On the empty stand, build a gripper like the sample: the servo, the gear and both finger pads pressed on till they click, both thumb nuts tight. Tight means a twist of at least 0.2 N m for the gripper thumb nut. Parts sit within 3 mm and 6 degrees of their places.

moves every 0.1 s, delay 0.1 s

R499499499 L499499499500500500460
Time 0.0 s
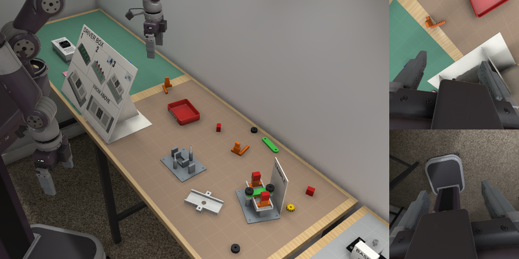C540 R412706443501600500479500402094e379587445 L467692597501600500478500402094e417596568

L496502504500503500460
L490506511501507500460
L483512521501513500481
L477519531500519500500
L472524538500522500500
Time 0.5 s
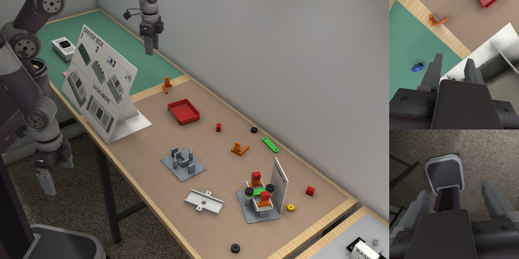C540 R412705443500600500479500402094e379587445 L461697606500600500460500408042e415598574

L471525540500524500500
L471526540500524500500
L471527539501524500500
L471527539501524500500
L471527539501524500500
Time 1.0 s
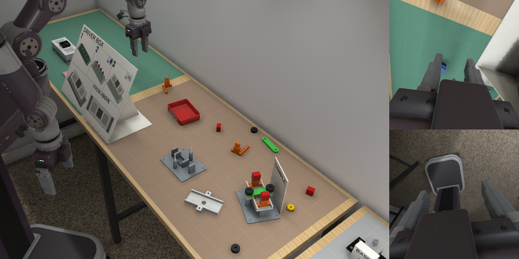C540 R412705443500600500479500402094e379587445 L446712628500600499424500435042e411608589

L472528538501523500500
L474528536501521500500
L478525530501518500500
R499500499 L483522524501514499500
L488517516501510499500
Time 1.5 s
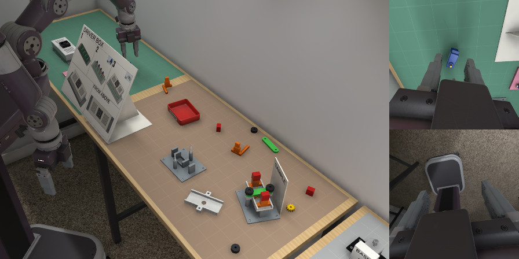C540 R412705443500600500479500402094e379587445 L433727645500600499406500466042e406622602

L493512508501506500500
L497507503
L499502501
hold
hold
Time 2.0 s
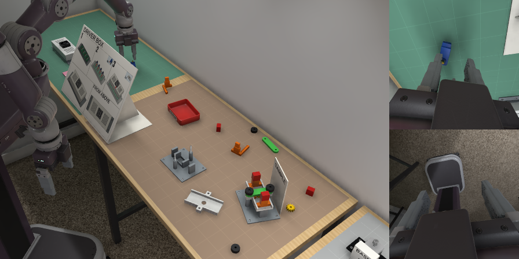C540 R412706443500600500479500402094e379587445 L431731648500600500404500471042e405625604

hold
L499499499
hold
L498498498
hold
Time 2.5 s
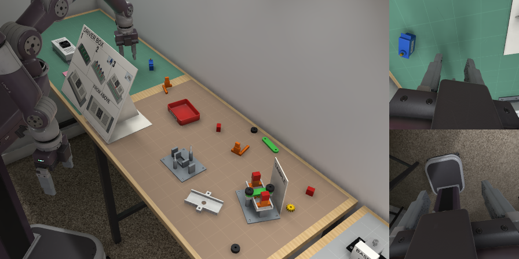C540 R412706443500600500479500402094e379587445 L431731648500600500404500471042e405625604

hold
hold
L506498493500495500500
L515498485500490500500
L525498474500483500500
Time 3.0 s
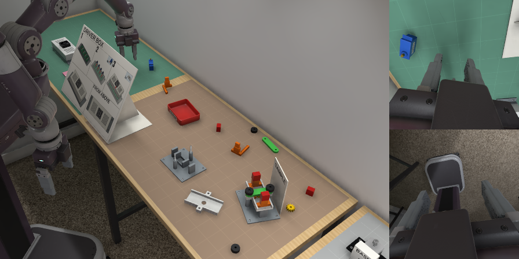C540 R412705443500600500479500402094e379587445 L434730645500600500407500464042e407624602

L534498465500476500500
L538498462500473500500
L539498462500473499500
L539499461500473499500
L539499461500472500500
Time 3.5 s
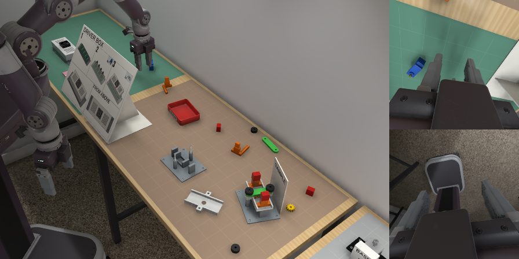C540 R412706443500600500479500402094e379587445 L455730626500600501434501425042e420622591

L537498462500473500500
L535498465500476499500
L529498470500480499500
L523498477499483499500
L515499484499488499500
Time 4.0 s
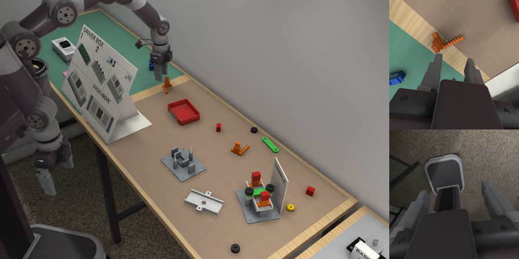C540 R412706443500600500479500402094e379587445 L473730609500600500471500404042e430625580

L509499490500493499500
L504498495
L501498498500499500500
hold
hold
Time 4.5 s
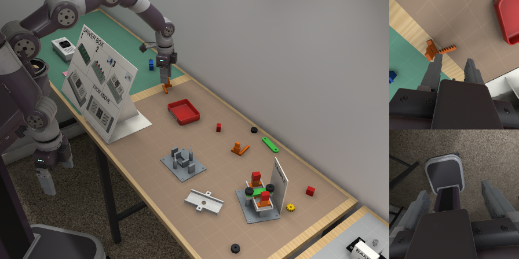C540 R412706443500600500479500402094e379587445 L476730606500600500478500402042e431626579

hold
B503499505
B509498515
B516497526
B523496536
L501500499 B529495545
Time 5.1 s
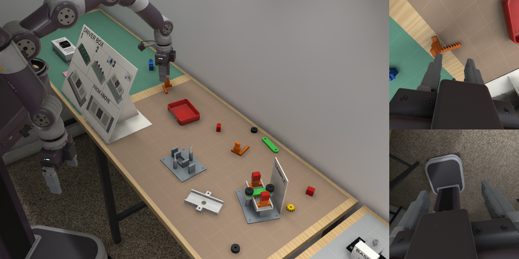C540 R419705445501600500484500401094e389587445 L473729611500600500483500401042e431626582

B534494554
B538494562
B542494568
B546493573
B548493576
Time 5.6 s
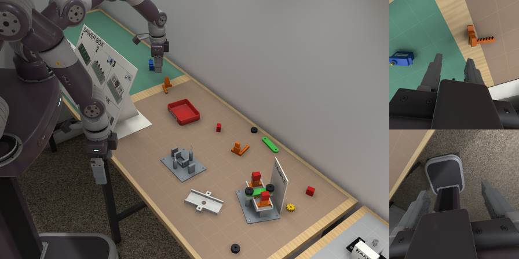C540 R448705457501600500507500400094e420587451 L464730631500600500506500400042e429626594

B549493579
B550493580
B550493580
B548493577
B546493573
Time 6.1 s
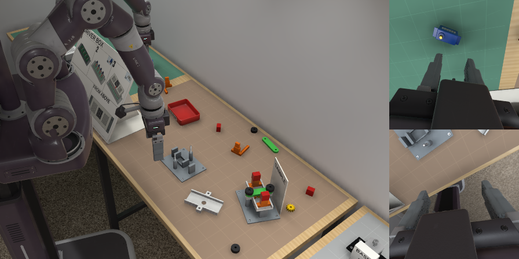C540 R481706483500600500536500407094e455587468 L445730654500600500535500406042e422626608

B543493568
B538494562
B533495554
B529495546
B523496536
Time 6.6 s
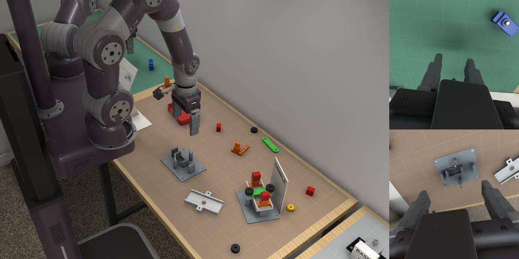C540 R501706509500600500557500418094e478587487 L426730667500600500556500417042e414625616

B516497526
B509498515
hold
hold
hold
